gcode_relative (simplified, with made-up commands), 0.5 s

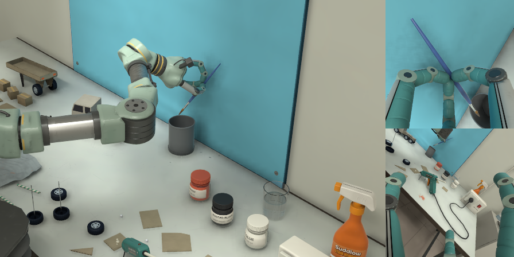R 438 -123 959, 13 99 -7, 98 -12 16, 142, tips 0 -82 147, 71 41 147, -71 41 147. L 418 786 980, 69 53 -48, 46 -84 -28, 3, tips 0 12 133, 7 -6 132, -6 -6 133. Camera 870 -841 1802, -25 83 -50, 95 30 3

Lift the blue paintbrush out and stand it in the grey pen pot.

T1 G91 G1 X0.0 Y-0.4 Z-0.1
T2 G91 G1 X-13.5 Y-0.3 Z-64.2 A-0.2 B-0.7 C0.2 S0.0
